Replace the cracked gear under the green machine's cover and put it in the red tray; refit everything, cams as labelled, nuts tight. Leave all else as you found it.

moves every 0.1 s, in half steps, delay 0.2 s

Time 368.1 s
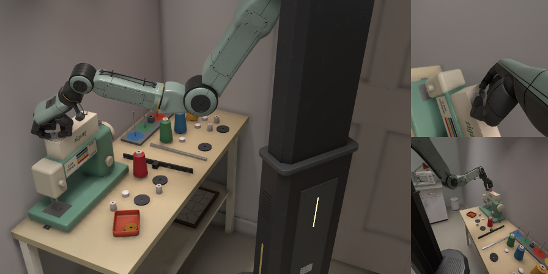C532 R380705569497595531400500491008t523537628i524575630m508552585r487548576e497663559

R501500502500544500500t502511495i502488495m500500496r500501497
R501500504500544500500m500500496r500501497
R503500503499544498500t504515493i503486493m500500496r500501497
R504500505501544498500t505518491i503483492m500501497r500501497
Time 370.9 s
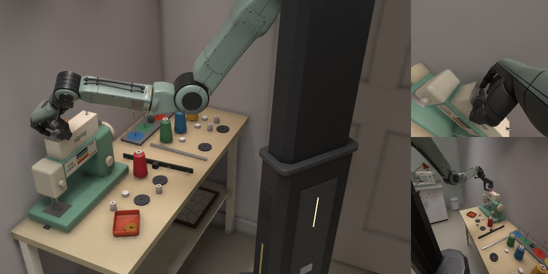C532 R381705569510595530405500530018t522530629i523583630m508552589r487548579e491659554

R500500500498472501500t500505500i500495501
Rt501508500i501492501
Rt501502500i500499500
R500500500500500500500t501506497i501494497m500500498r500500499
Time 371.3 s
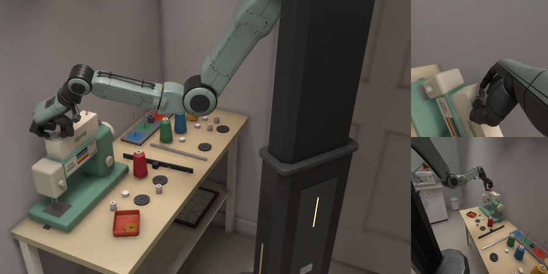C532 R381705569499595531400500497016t522532629i523581630m508552590r487548579e496663558

Rt502515493i503486492m500499496r500500497
R500500500500504500500t502517492i503484492r500500496
R500500500500520500500t501512495i502490495m500500496
R500500500500536500500t501511496i502490496m500500496r500500497
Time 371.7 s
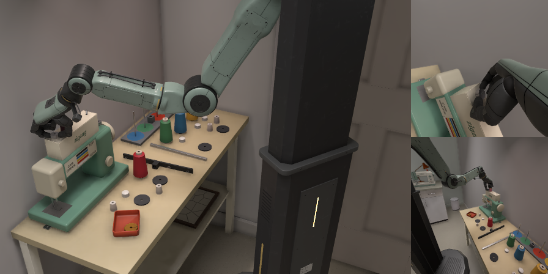C532 R381705569499595531400500497009t523536628i524576629m508552588r487548578e496663558

R500500500500542500500m500500496r500500497
R500500500500544500500m500500496r500500497
R500500500502544499500t503513494i501489496m500500496r500501497
R501500502502544499500t504516492i501486494m500500496r500501497
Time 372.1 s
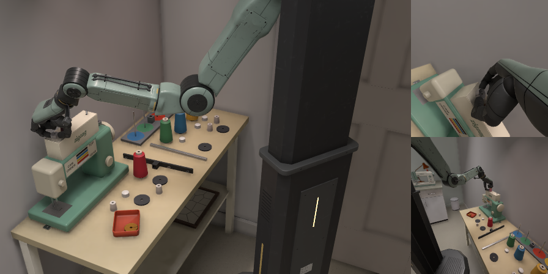C532 R381705569506595530402500520008t521537629i525576629m508552583r487548574e493661556

R501500502500544500500t505517491i502485493r500501497
R498498501500544500500t506519490i503483491m500501498r500501497
R498498499499544498500t506522489i503481490m500501498
R499498498499540498500t507525487i503479489m500502498r500501498
